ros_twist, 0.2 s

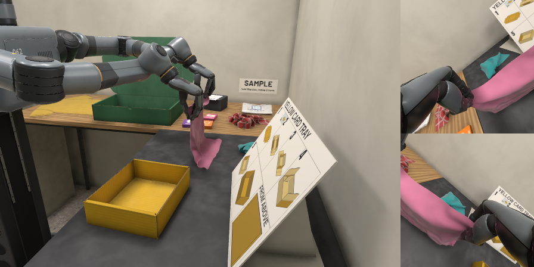R 637 55 179, 7 1 -100, 100 5 7, 0, tips 16 35 125, 24 49 124, 6 48 125, -13 48 121. L 647 294 194, 7 -1 -100, -100 2 -7, 0, tips 16 -36 122, 23 -46 123, 6 -49 124, -13 -48 121. Base. Camera 803 -809 444, -15 92 -35, 99 16 1

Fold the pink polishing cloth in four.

right_twist: {linear: {x: -0.084, y: 0.002, z: -0.069}, angular: {x: 0.01, y: -0.12, z: 0.04}}
right_gripper: {position: 0.000}
right_thumb: {thumb_x: 0.000, thumb_y: 0.000, thumb_z: 0.000}
right_index: {index_x: 0.000, index_y: 0.000, index_z: 0.000}
right_middle: {middle_x: 0.000, middle_y: 0.000, middle_z: 0.000}
right_ring: {ring_x: 0.000, ring_y: 0.000, ring_z: 0.000}
left_twist: {linear: {x: -0.084, y: 0.000, z: -0.075}, angular: {x: 0.01, y: -0.10, z: 0.00}}
left_gripper: {position: 0.000}
left_thumb: {thumb_x: 0.000, thumb_y: 0.000, thumb_z: 0.000}
left_index: {index_x: 0.000, index_y: 0.000, index_z: 0.000}
left_middle: {middle_x: 0.000, middle_y: 0.000, middle_z: 0.000}
left_ring: {ring_x: 0.000, ring_y: 0.000, ring_z: 0.000}
cmd_vel: {linear: {x: 0.000, y: 0.000}, angular: {z: 0.00}}
